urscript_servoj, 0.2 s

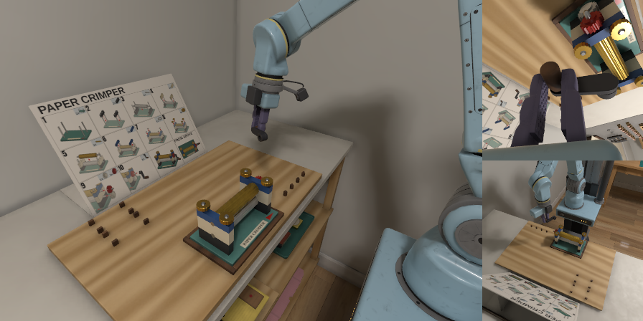R joints 11 16 8 109 -9 62 -91, 503 -9 1023, 5 13 -99, -92 40 1, 14. Torso joints 478. Camera 207 479 1277, 50 -69 -52, -81 -59 2
servoj([0.1879, 0.2794, 0.1333, 1.9094, -0.1650, 1.0739, -1.5810])
rq_move(205)
set_torso([0.478])

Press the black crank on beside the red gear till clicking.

servoj([0.2585, 0.3388, 0.1579, 1.9233, -0.1462, 1.0172, -1.7775])
rq_move(255)
